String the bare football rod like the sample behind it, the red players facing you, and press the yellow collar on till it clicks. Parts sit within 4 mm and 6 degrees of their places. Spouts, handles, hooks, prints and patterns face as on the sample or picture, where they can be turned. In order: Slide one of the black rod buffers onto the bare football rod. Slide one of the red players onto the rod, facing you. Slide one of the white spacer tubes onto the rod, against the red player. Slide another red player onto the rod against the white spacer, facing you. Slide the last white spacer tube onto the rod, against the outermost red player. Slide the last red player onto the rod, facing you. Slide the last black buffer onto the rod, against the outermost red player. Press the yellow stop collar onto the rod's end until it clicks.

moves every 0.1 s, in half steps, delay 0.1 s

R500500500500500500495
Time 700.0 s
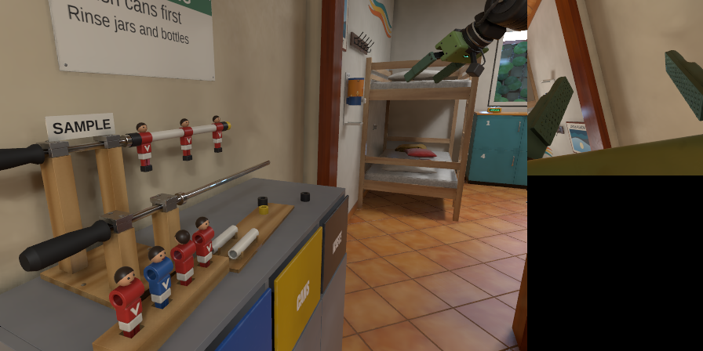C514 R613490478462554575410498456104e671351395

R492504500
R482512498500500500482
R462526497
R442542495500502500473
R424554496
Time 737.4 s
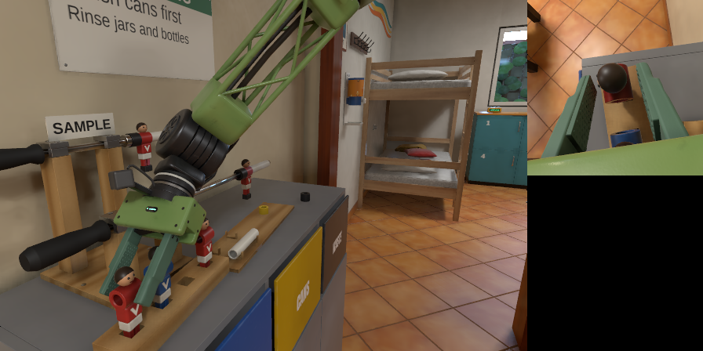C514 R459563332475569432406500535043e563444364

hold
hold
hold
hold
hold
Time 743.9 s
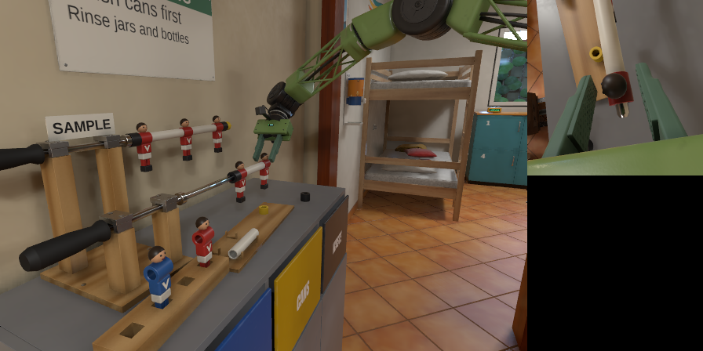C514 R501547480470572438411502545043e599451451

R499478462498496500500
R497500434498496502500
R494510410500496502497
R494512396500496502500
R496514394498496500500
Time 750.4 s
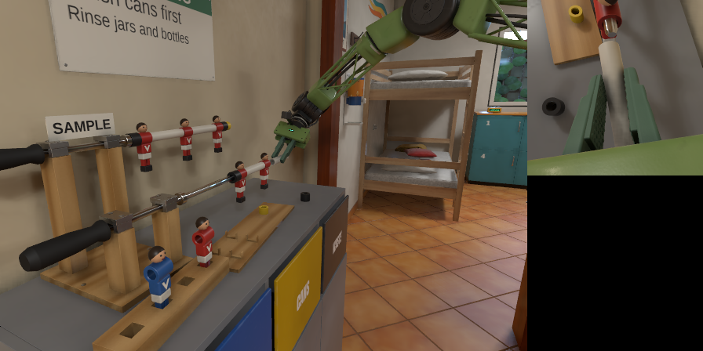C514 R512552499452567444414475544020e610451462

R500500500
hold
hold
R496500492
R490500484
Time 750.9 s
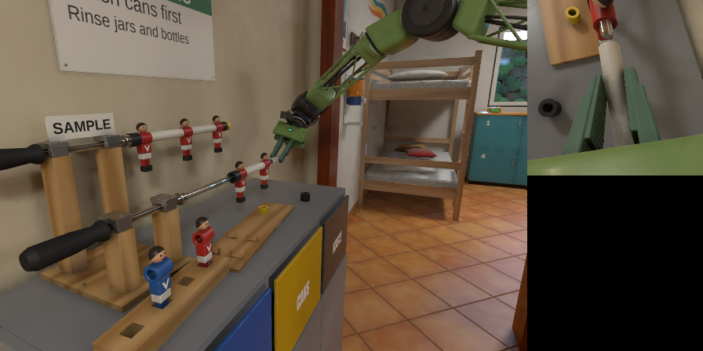C514 R511552499451567444414474544020e610451462

R488498478
R487498476
R481500462
R471500445
R464500431
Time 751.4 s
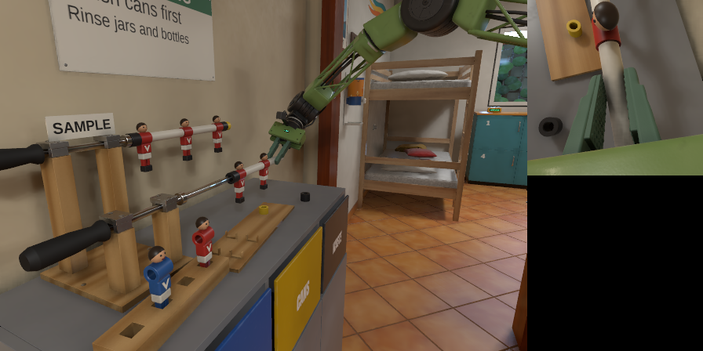C514 R506552491451567444414474544020e607449458

R462500427
R462500425
R464500429
R473500447
R483500468500500500518
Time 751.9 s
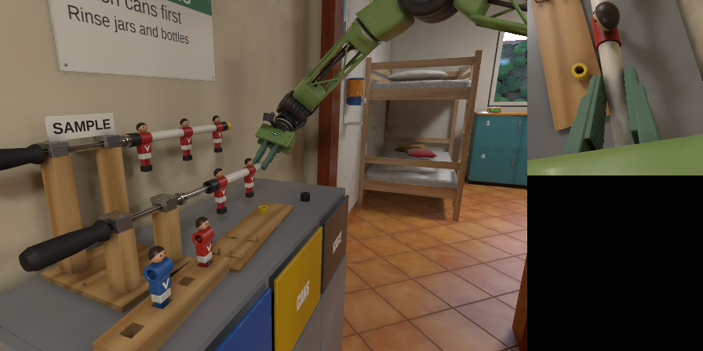C514 R496552471451567444414474544020e600443447

R492500484
hold
hold
hold
hold
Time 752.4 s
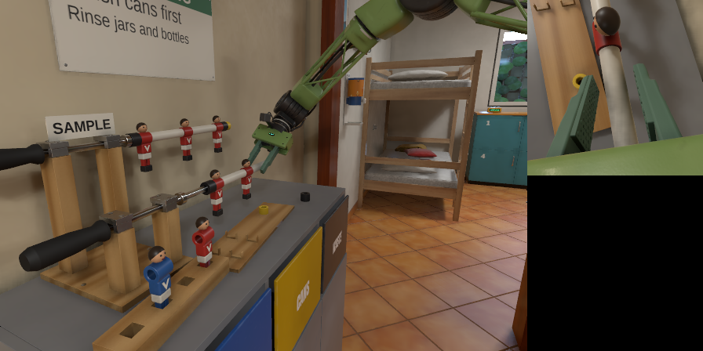C514 R495552468451567444414474544038e598442444

hold
R504488500
R508474496
R512460486
R515456474500502500500
R519464448500504502500
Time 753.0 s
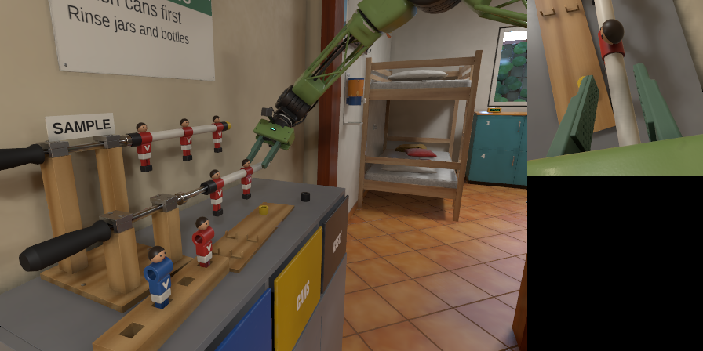C514 R496547467451567444414474544038e600437443

R520476424500506504504
R516484406498508504500
R508488398496510502506
R492492396494506500500
R478496396492502500500
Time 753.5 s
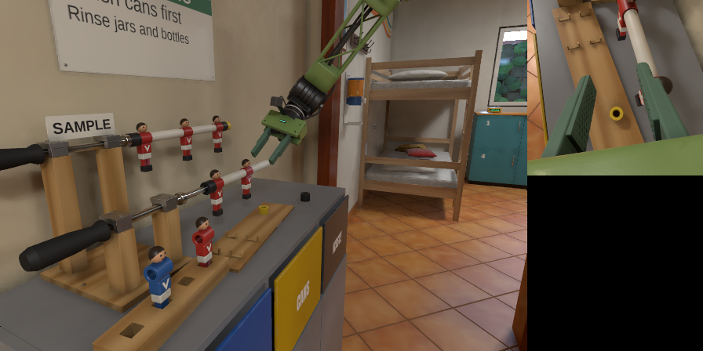C514 R500541448446565446418472549044e602419430

R468502399490498498500
R462502399490494494500
R458504399488490490500
R458504399486488488500
R462506401484484486500
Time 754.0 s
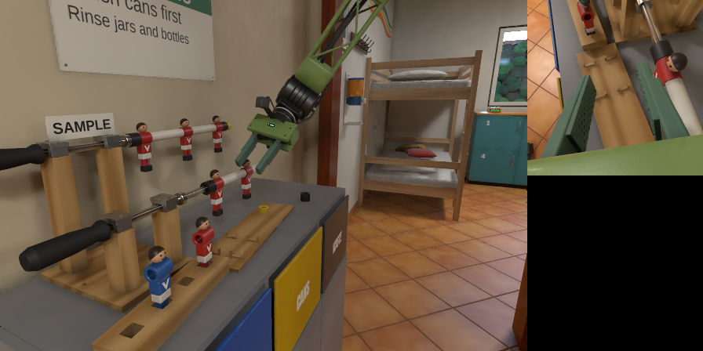C514 R493540419448562441416479551045e593418416

R464504399484480484500
R462506399486480484500
R462508401488484486500
R462514411
R466524427
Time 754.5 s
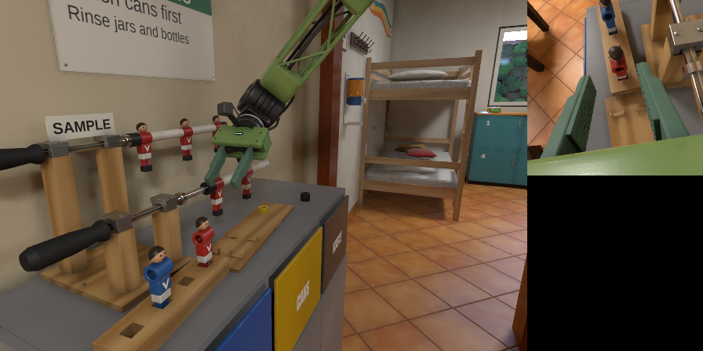C514 R482542391468559426408498538045e580429403

R479526452
R490526478
R496516494
hold
hold
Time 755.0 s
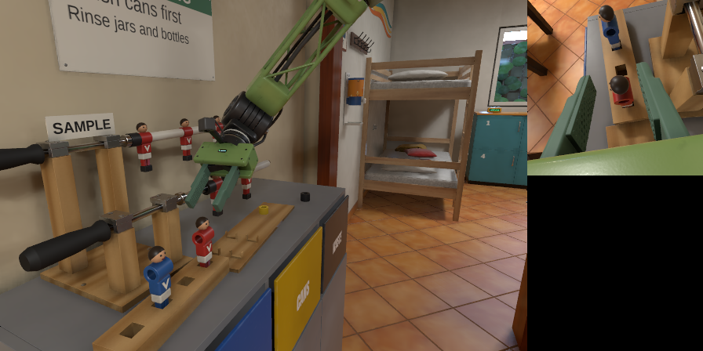C514 R476548377470558424407500536045e575434396

hold
R500510498500498500500
R500520496
R500534494
R500540492498500500500
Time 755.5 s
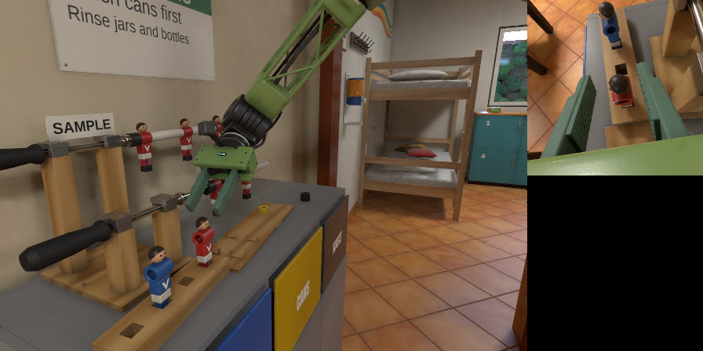C514 R476550377471558424407500535045e574436396

R498542490
R498540492
R498528494
R498522496
hold
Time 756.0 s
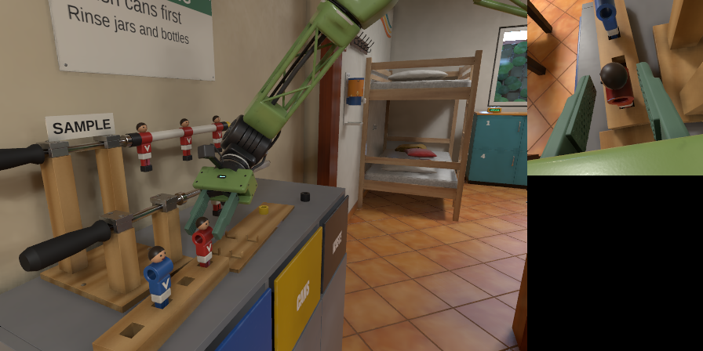C514 R475561374471557423407500535045e571443396

R500504500
R502498500500500500469
R500500500
hold
hold
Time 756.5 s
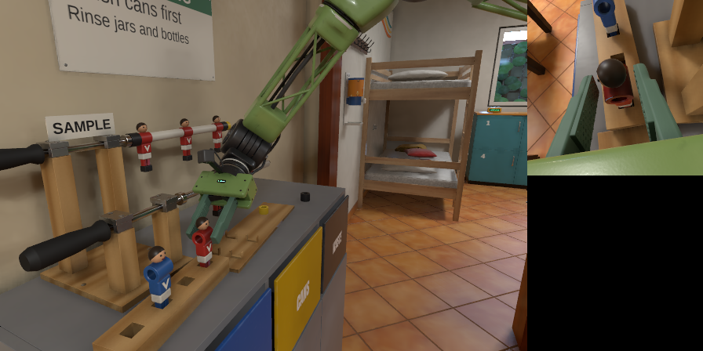C514 R475562374471557423407500536033e570444396

hold
hold
hold
hold
R500488500
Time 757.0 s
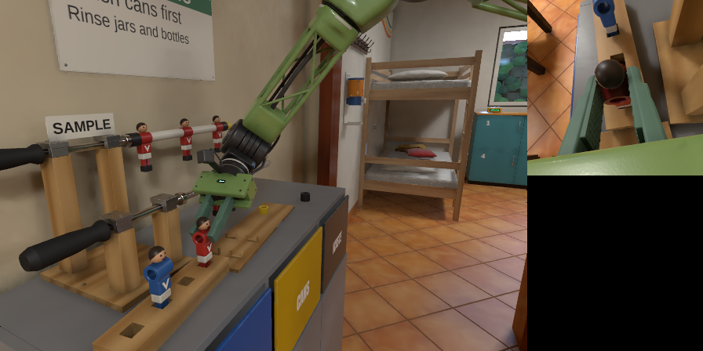C514 R475562374471557423407500535026e570444396

R500472500
R502456500
R502452504
R506462518
R513476536
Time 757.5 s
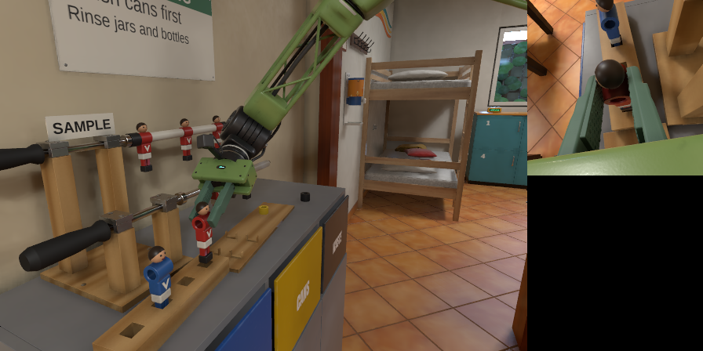C514 R475554374471557423407500536026e573438395

R523486561
R532488581
R536488593502500500500
R536488595504500498500
R538488597504502498500
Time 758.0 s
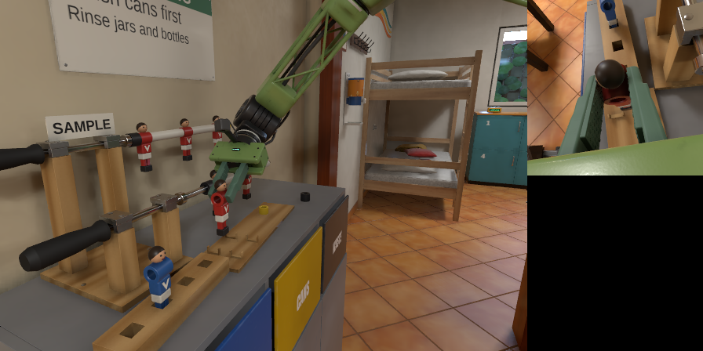C514 R481549390471557423407500536026e579435407

R538490599504502498500
R538490597504502498500
R536490595504504498500
R538490597
R538490599502502500500
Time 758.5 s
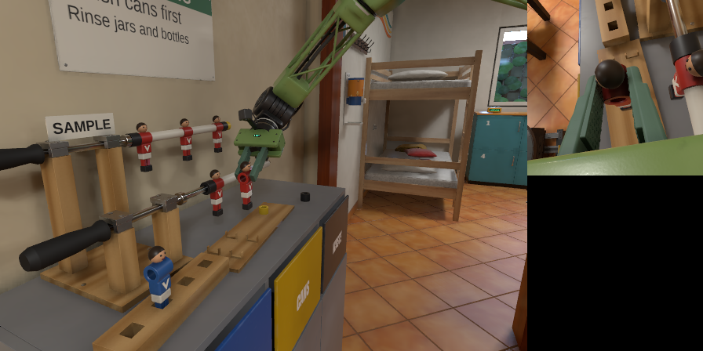C514 R493546420470561426407500538026e588433422

R536490597500504500500
R536488595
R538490597500504500500
R536488597
R536486595498504500500
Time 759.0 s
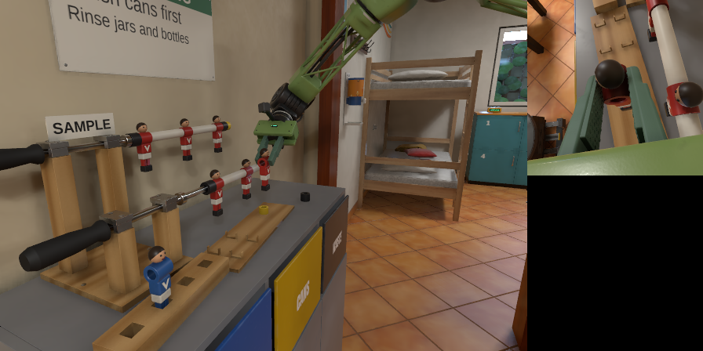C514 R502543444468561427408500540026e597434438

R536488595496504502500
R536490597496504502500
R532492595496504502500
R518508592496502502500
R502528586496502502500
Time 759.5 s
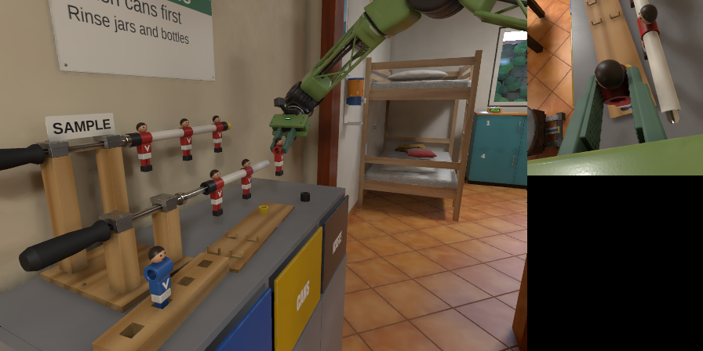C514 R513540474464559427410500544026e606441453

R480548570
R469554553
R471544533
R480528518
R490512506
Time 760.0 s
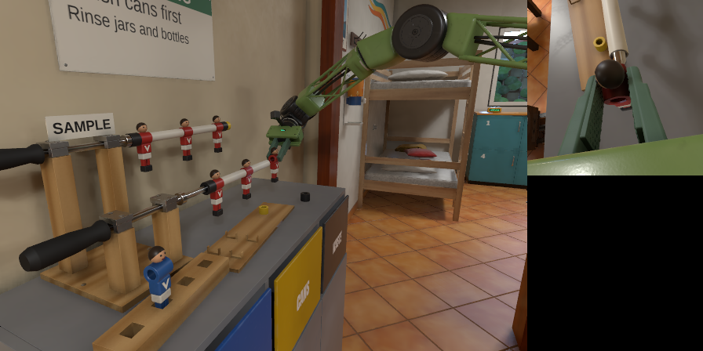C514 R509551492464557426410501544026e605466463

hold
hold
hold
R498500492502500496500
R496500484502500492500
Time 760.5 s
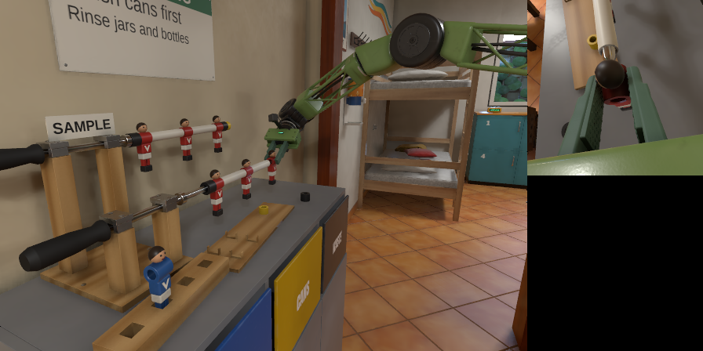C514 R507552492463557427411500545026e604468464

R492498478502500494500
R489500476
R483498464
R475500453
R477500457
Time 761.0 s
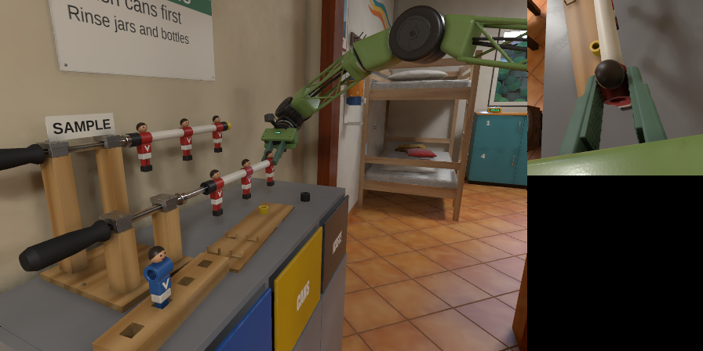C514 R505552486465559427411503545026e602465460

R485500468500500500517
R494500486
R498500496
hold
hold
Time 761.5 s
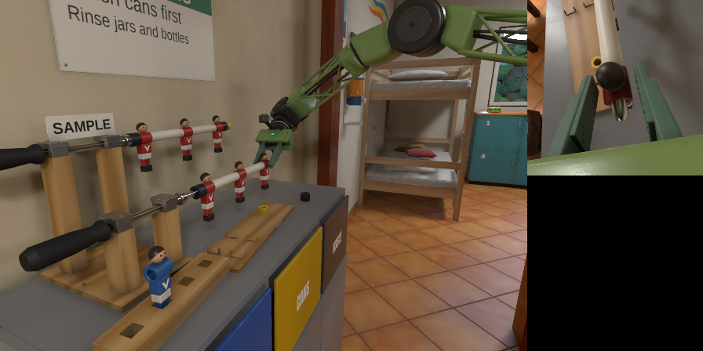C514 R501552479465559427411503545039e599462456

hold
hold
R500488502
R500472504
R500452506502508498500
R500444512506518496500
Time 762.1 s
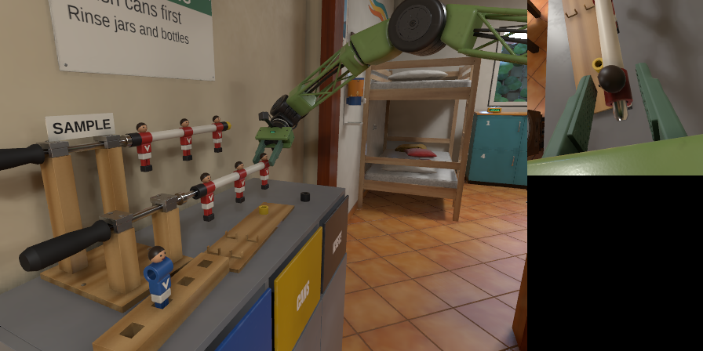C514 R501549479465559427411503545043e599460455

R508462520508526494500
R517494528508532492500
R531524533508536494500
R543536531508538496503
R551542523506538496500
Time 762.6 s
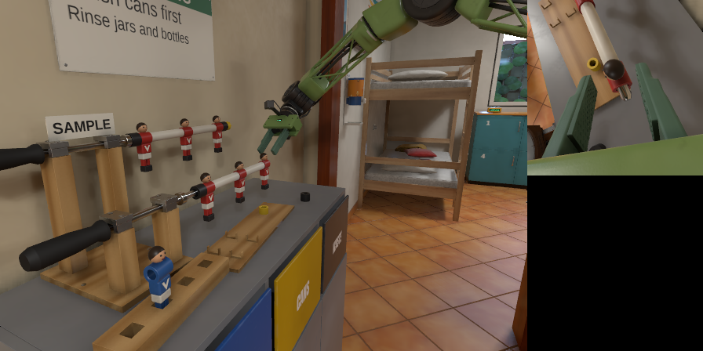C514 R505544485452566442426504567043e607442454

R554544515506536496500
R556544509506536496500
R556544507506538498500
R556544503504538498500
R558542503504536500500
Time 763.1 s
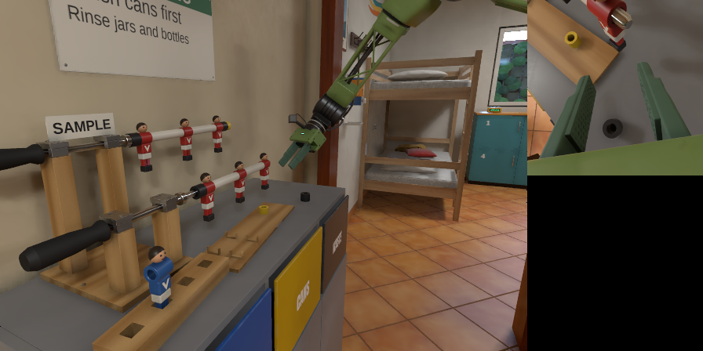C514 R520556489436569466454502589046e615428454

R560542503504530500500
R558540501502522500500
R542532499
R528522497500502500500
R514510498
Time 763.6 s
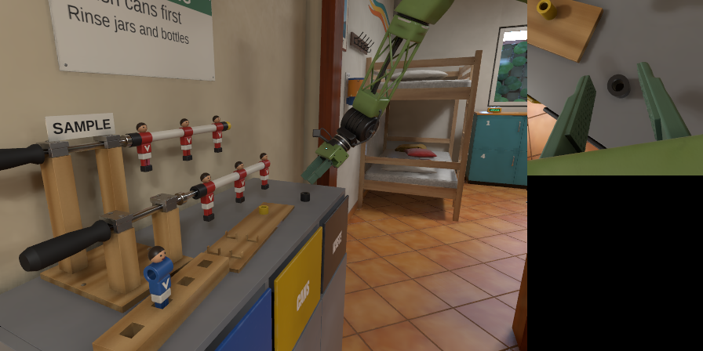C514 R535567490430570484477500597046e620424455

hold
R500500500
hold
R498502500
R492512498
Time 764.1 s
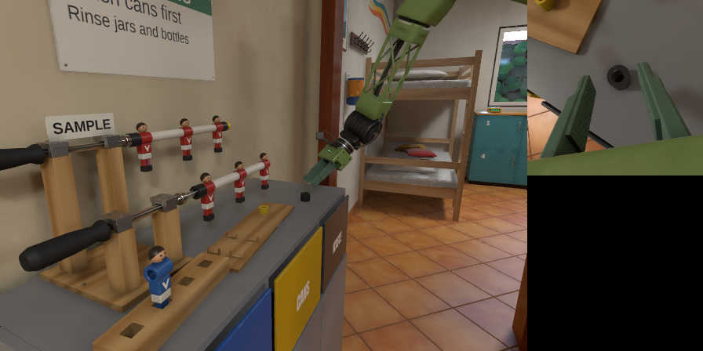C514 R537568490430570484477500597046e621425456

R486526498
R482538496
R480544494
R480540496
R486528496
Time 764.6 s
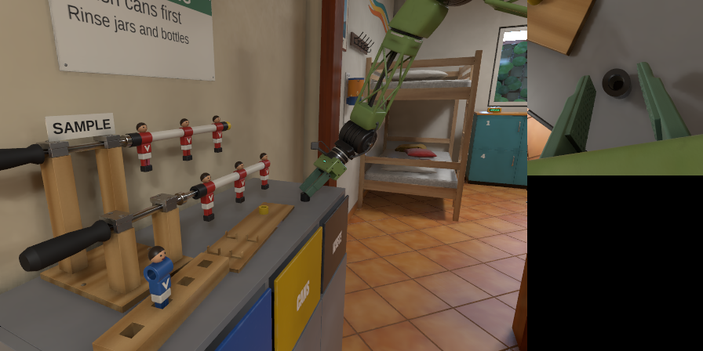C514 R532577489430570484477500597046e616432457

R494516498
R498504500
hold
R500498500500500500471
hold
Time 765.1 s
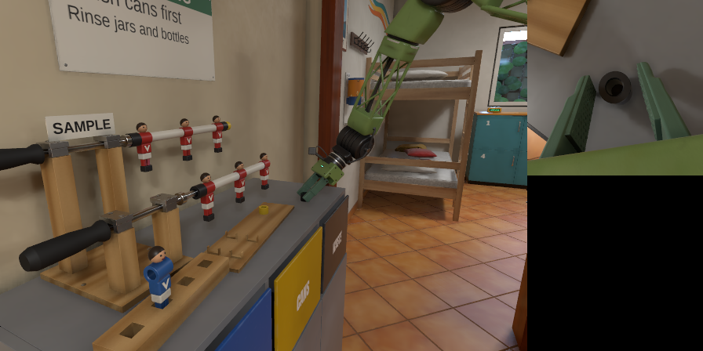C514 R531580488430570484477500597046e614435457

hold
hold
hold
hold
hold
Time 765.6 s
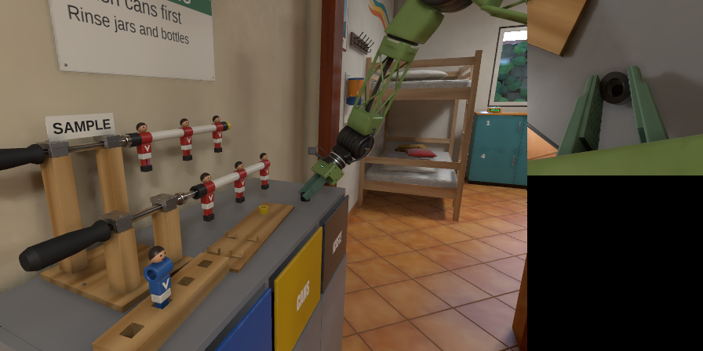C514 R531580488430570484477500597027e614435457

hold
R500490500
R496478502498502500500
R480464508490504502500
R460454515482504504500
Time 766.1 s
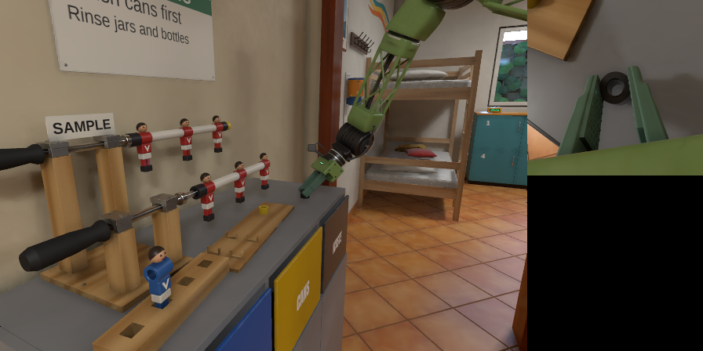C514 R530576489430569483478501598027e615433457

R446446521472506505500
R437438523466508505500
R437438525464510505500
R441442523464510507500
R454454517462508505500
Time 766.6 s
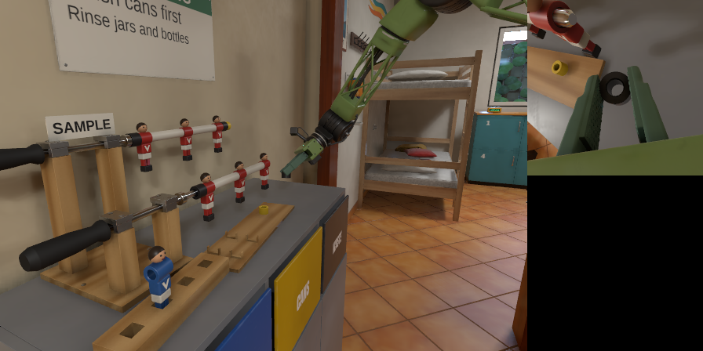C514 R514560495426560470485529595027e614436458

R466468511460508501500
R482482506456520491500
R492492502448532481500
R498496500441538473500
R498500500439540469500
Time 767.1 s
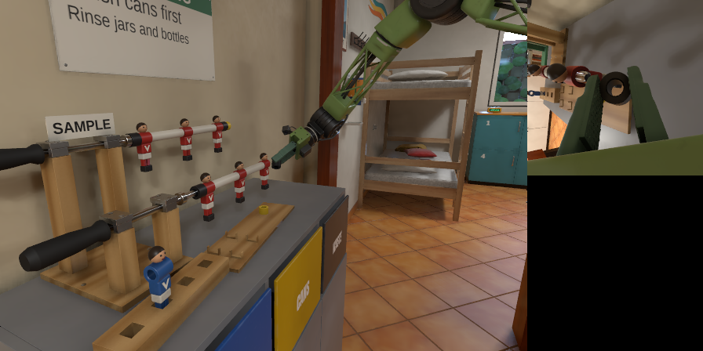C514 R508554497423551461502563578027e613442461

R498498500441540469500
R498498500441540469500
R498498502441540469500
R498498502441540471500
R496498500441538471500
